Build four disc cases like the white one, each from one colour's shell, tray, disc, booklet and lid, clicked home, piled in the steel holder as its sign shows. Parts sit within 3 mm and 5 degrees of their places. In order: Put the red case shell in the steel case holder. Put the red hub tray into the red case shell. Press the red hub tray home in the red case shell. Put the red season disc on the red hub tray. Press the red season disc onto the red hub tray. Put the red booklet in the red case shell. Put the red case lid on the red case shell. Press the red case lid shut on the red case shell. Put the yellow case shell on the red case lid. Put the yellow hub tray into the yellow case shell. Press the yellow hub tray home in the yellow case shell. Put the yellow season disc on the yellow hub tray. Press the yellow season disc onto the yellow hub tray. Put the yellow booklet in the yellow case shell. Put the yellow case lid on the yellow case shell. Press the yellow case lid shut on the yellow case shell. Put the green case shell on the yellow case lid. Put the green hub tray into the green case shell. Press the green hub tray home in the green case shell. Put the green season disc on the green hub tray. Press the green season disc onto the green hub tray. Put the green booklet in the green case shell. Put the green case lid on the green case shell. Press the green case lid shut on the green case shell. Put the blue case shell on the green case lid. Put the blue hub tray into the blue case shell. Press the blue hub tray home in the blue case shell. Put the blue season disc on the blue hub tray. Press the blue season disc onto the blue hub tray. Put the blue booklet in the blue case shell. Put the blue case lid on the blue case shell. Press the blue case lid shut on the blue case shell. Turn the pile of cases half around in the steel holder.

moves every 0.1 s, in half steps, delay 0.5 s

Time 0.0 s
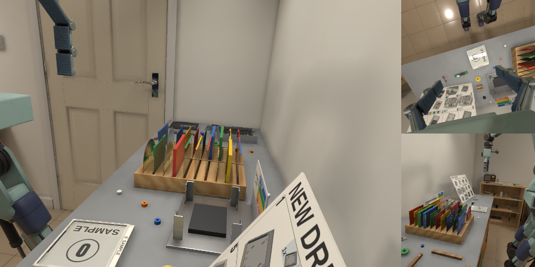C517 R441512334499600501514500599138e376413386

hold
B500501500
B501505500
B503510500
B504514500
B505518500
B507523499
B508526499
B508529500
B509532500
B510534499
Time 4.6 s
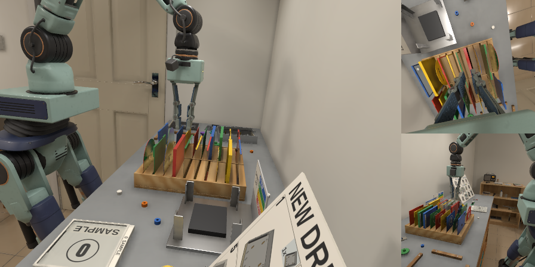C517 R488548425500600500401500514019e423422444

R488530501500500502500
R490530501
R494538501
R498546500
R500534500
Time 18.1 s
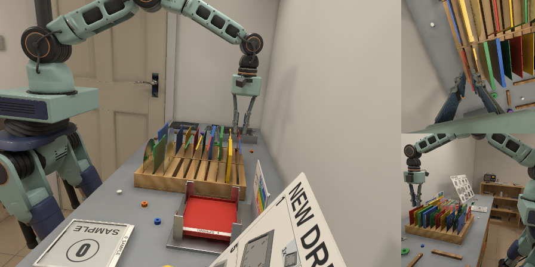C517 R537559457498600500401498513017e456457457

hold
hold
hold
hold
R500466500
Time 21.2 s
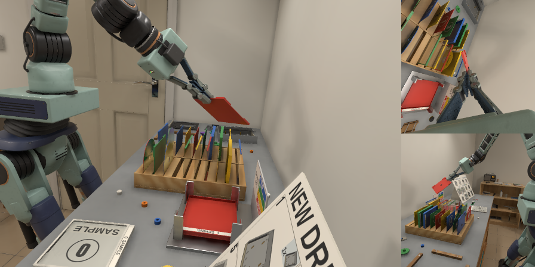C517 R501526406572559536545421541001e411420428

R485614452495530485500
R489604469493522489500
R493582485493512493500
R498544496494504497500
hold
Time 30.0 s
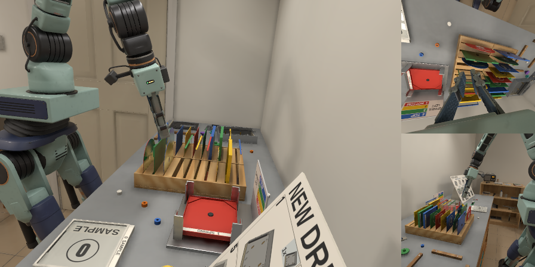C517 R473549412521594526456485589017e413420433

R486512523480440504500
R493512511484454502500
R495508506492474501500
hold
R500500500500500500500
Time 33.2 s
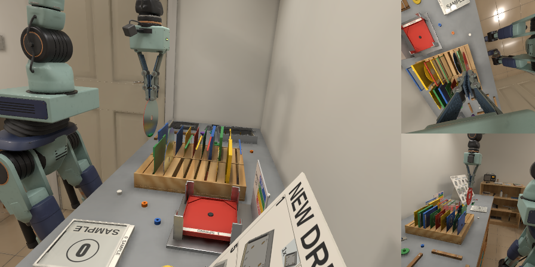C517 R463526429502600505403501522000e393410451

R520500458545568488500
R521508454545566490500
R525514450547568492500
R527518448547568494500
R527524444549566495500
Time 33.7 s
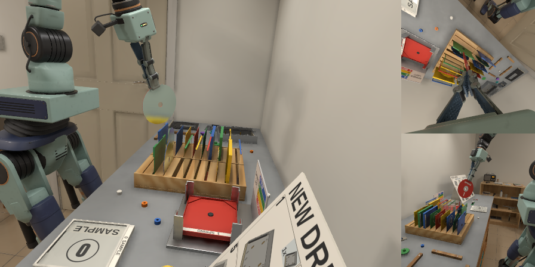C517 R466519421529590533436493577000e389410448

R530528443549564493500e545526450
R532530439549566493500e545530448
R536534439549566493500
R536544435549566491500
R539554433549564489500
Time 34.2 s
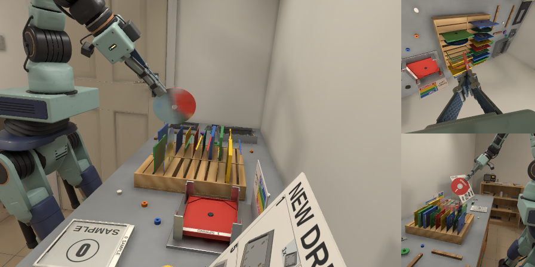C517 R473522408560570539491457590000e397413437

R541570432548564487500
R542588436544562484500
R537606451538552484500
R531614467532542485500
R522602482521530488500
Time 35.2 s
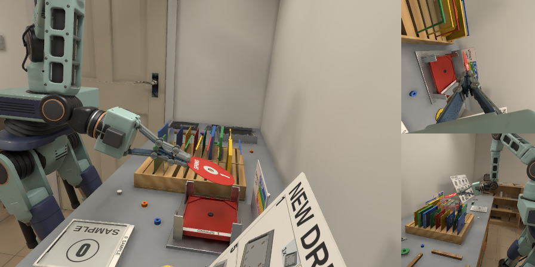C517 R490556377594534495534406506000e425447400

hold
hold
R502506500501500494500
R504518500499500490500
R502534498499500492500
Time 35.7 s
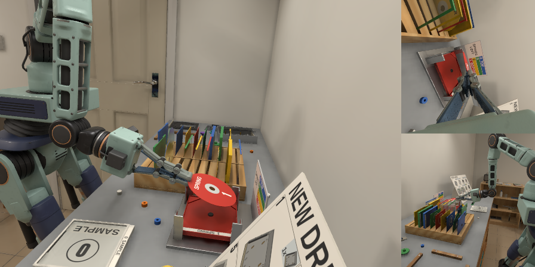C517 R492567376594530487530405497000e429459395

R500546500
R498552502500500498500
R498548500
R502534498500502498500
R504518498500500500510
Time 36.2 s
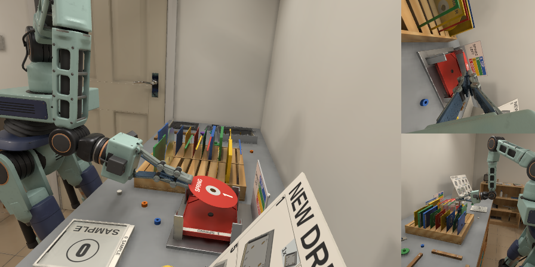C517 R492570376596526488526403497000e429463392

R502508500500500500508
R500502500
hold
R500500500500500504500
R500498500502500516500
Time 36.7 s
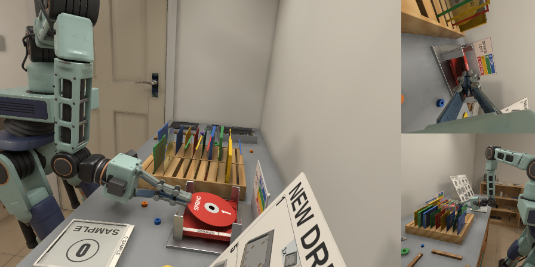C517 R492582376596524488523403497001e432477388

R498496500503502530500
R500494500504502543500
R504496500505500549500
R506496499505500551500
R504498498505500549500
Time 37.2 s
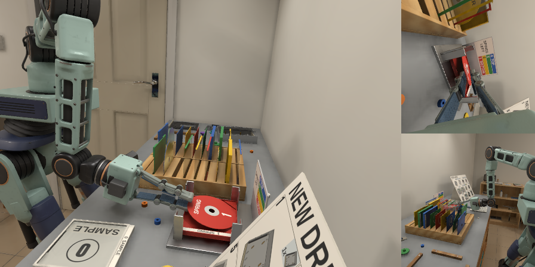C517 R492582376596526488526404497014e432477388

R504500498506500545500
R504504500506500539500
R500506500504500524500
R494506501
R490506503
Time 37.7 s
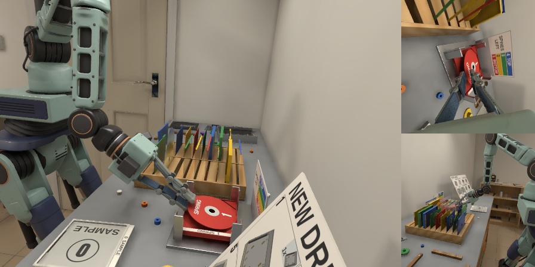C517 R493581375577563489562422493014e434454403

R488504503
R490492501
R500478498500500500486
R531476495500500496500
R559482494499500494500
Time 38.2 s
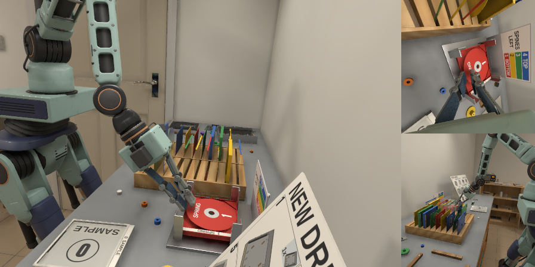C517 R493582375561579492578439490014e432445410

R549492497
R518496500500500498500
hold
hold
hold
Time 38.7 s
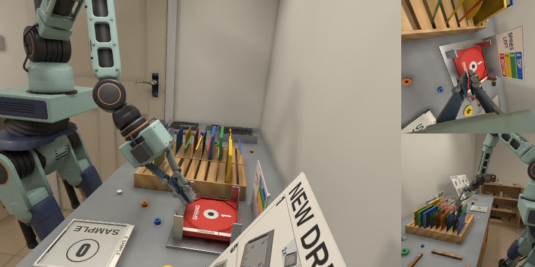C517 R496578375562578492577437490000e431443410

hold
hold
hold
R498502498
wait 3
R516522500e511522489
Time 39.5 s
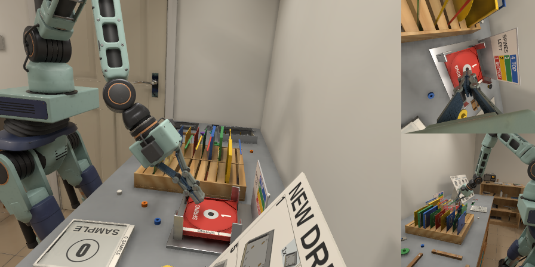C517 R500578375563577492576436490000e432444411

R528544499500498500500
R522548498
R512534499
R504520500
R504522500
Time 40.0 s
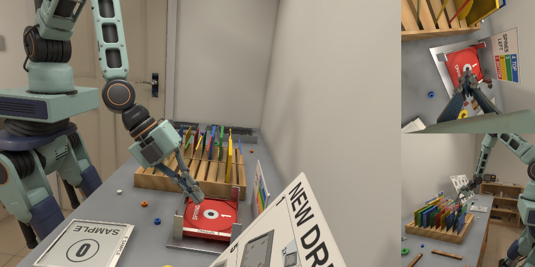C517 R500578374563577492576436490000e432445411

R504522500
hold
R502514500
R498506500
R494504501
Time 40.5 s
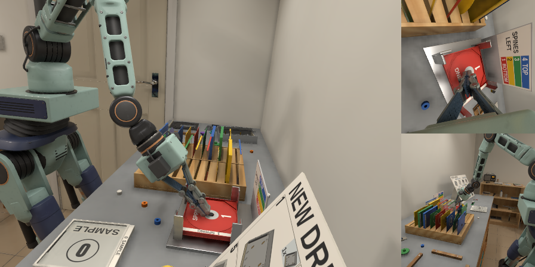C517 R504586374564576492576435491000e437452408

R490504501
R490506501
hold
hold
R498492500
R500474502498496502517
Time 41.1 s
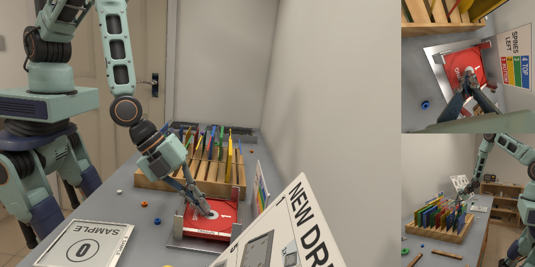C517 R504585374564576492576436491000e437452408

R501444514490474501500
R497424532482450504500
R493414552477436506500
R491414569475426506500
R490420579475424506500
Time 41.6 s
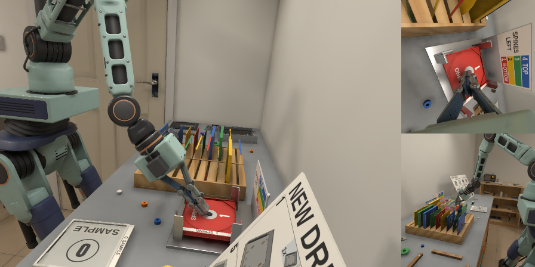C517 R503585374564577492576436491000e436451408

R490426581475424506500
R490438585475422506500
R490452585475424508500
R489466589477424508500
R491480594477422508500
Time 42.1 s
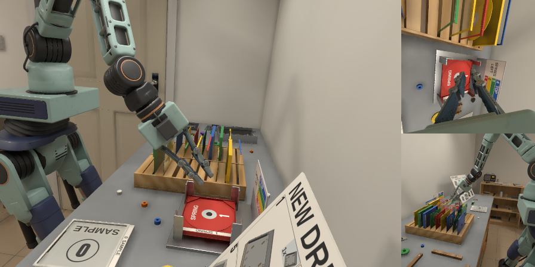C517 R502565385561579508572440536017e428437415

R493492596477424508500
R497498596477426508500
R497502596477426506500
R497504596477424506500
R497504594478424504500
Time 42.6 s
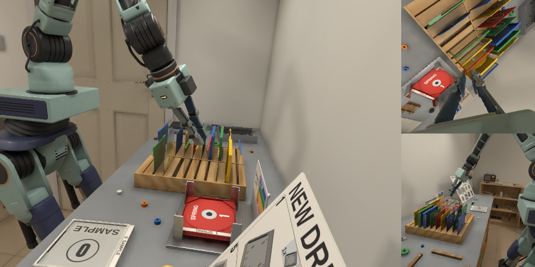C517 R500551405545585526535456583017e423427429

R497506592478426502500
R500508588478426500500
R500510582478426500500
R501514572478426498500
R502514560478428498500
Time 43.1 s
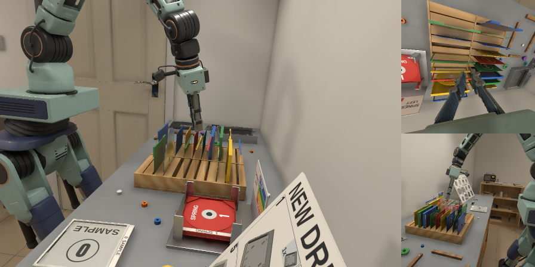C517 R498549433516595528464479591017e426425441

R502514540480438498500
R500512522484454498500
R501506510492474497500
hold
R500500500500500500500
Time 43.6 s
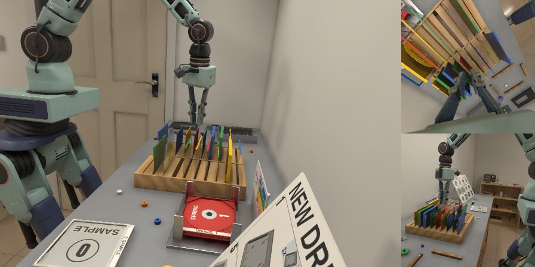C517 R498552456500599512412494547017e430426454

hold
R500504500
R498516496e507506507
R499528494
R500534496
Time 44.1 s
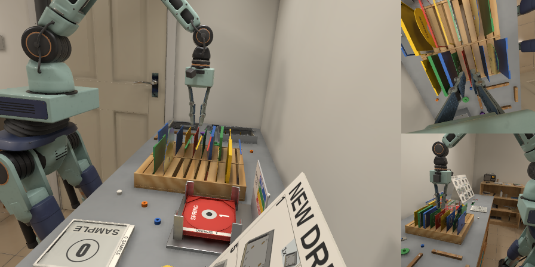C517 R498554463499600500401499512017e431428460

R500532498
R500520500
R500510500500500500483
hold
hold
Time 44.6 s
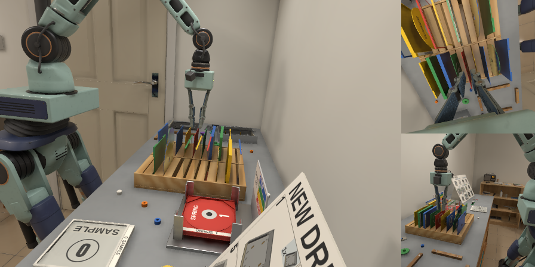C517 R498557462499600500401499513017e433429461

hold
hold
hold
hold
hold
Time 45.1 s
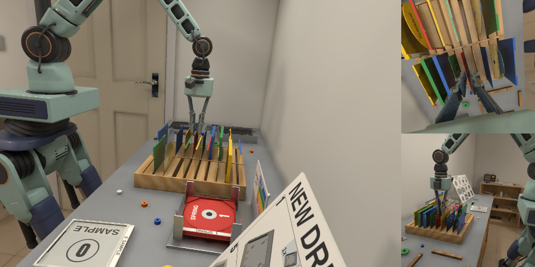C517 R498562462498600500401498513012e436431460

R500466500
R500428500
R500394500
R500378498500502500500
R500378496504510500500
R499394494512522501500
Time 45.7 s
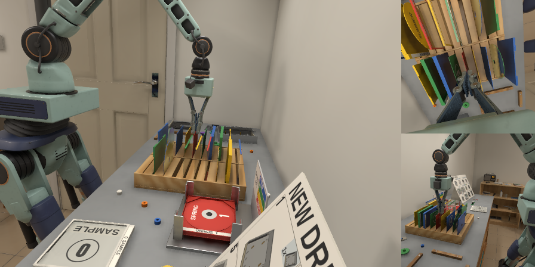C517 R498562462498600500401498513000e436431460

R496424482524544500500
R491452467536564501500
R487470450542574502500
R486476440542574502500
R486486434542572502500
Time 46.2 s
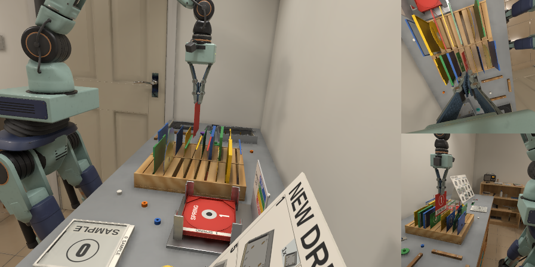C517 R498532461500600503402499518000e422421459

R487494426544572502500
R489502423544572500500
R490506421544572498500
R492512419544572498500e497506466
R496516417543570496500
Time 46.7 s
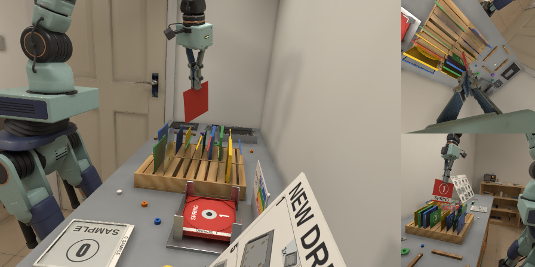C517 R495520450511594534430483569000e413417450

R498522413545572494500
R499524409545572494500
R499528405545570492500
R501534404545570490500
R503540402544570486500
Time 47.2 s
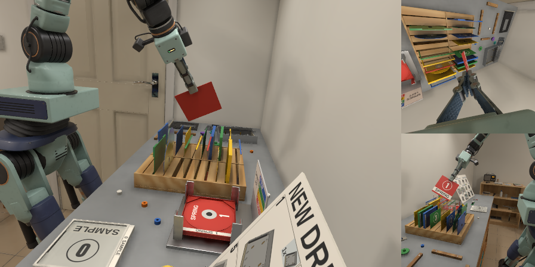C517 R493522428543574552486449585000e409417439

R502550398542570484500
R500568400538568484500
R499586405532564485500
R501606424523554488500
R501616446517542492500
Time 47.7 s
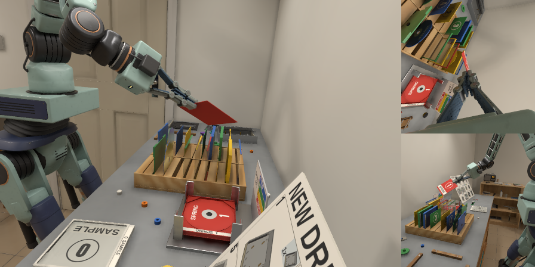C517 R492529406576551540526420554000e413423424

R501606468511530495500
R501584486506520499500
R502548500
R502514502500502500500
hold
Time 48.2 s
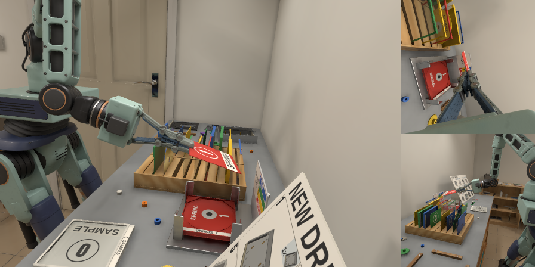C517 R492553379595531498531405505000e422442402

hold
R502500502
hold
R502500502
R502498502
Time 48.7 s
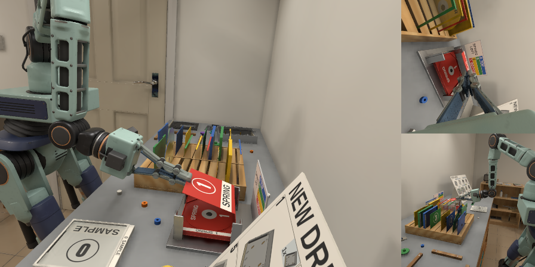C517 R492567375595530487530405497000e428459394

hold
R502500500
hold
R500500500
R498506500500500496500
R496518500501500490500
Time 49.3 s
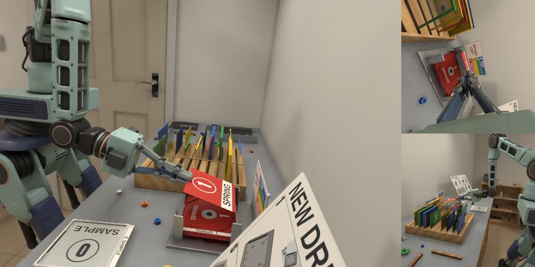C517 R492567376595530487530405497000e428459394

R496532500499500488500
R498542500499500492500
R498546500500502496500
R498548500500502498500
R500540500500500498500
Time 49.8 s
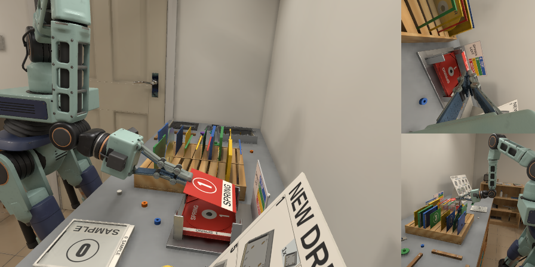C517 R492568376595529487529404497000e428460393

R504526498
R504512498500500500510
R502506500500500500508
hold
hold
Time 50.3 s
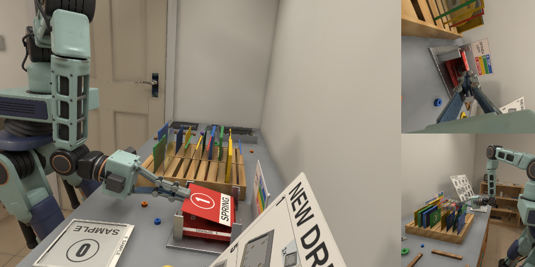C517 R491580376597522487522402497000e430475387

R498498500501500510500
R496496500502500524500
R498492500503500536500
R502494500506500545500
R504496500505500549500
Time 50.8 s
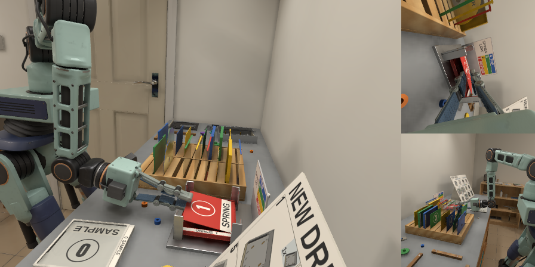C517 R492583376597521487521402497014e431480386

R504498498505500549500
R504500498506502547500
R504500498506500543500
R502502500505500533500
R496506500
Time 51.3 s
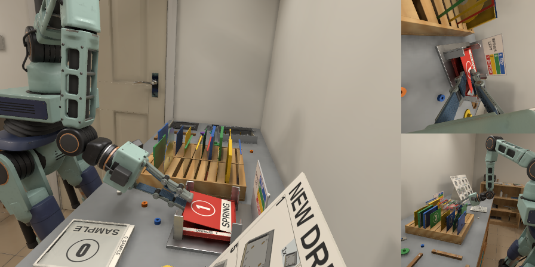C517 R492582376587549489549413494014e432463395

R492508501
R488506503
R488496501
R492484501
R514476497
